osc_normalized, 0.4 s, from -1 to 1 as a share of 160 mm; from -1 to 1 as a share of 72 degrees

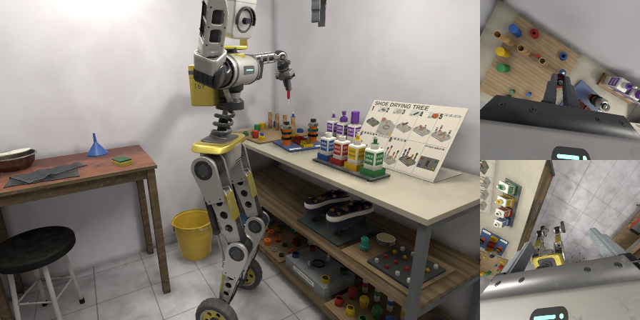R 407 -225 1345, 0 0 -100, 0 -100 0, 110. L 103 718 1085, 15 38 -91, 92 -38 -1, 12. Base. Camera 542 -1181 1231, -36 88 -30, 93 37 -4

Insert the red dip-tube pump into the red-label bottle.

[0.000, 0.000, 0.000, 0.000, 0.000, 0.000, -1.00, 0.378, -0.482, 0.017, -0.001, 0.006, -0.136, 1.00, 0.000, 0.000, 0.000]
